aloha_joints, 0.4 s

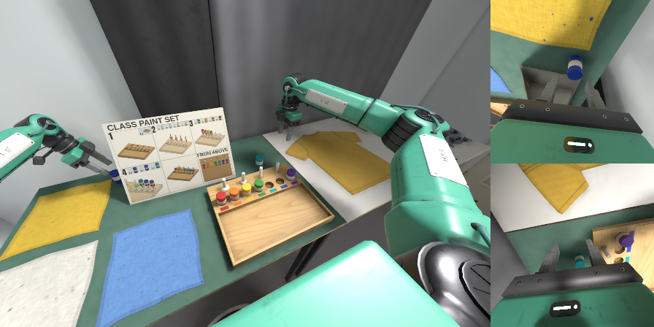R joints 94 58 -87 82 -89 96 114, 650 -443 144, 1 0 -100, -100 0 -1, 54. L joints 86 33 -83 48 -73 85 104, 786 289 91, 1 -41 -91, 100 1 1, 54. Torso joints 574. Base. Camera 134 -33 533, 69 -29 -66, -39 -92 0
[1.510, 0.573, -1.450, 0.837, -1.266, 1.480, 1.821, 0.49, 1.640, 1.005, -1.514, 1.433, -1.558, 1.680, 1.997, 0.49, 0.574, 0.000, 0.000, 0.000]

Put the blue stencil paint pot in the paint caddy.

[1.473, 0.543, -1.455, 0.805, -1.273, 1.447, 1.806, 0.44, 1.640, 1.005, -1.514, 1.434, -1.558, 1.680, 1.997, 0.49, 0.574, 0.000, 0.000, 0.000]
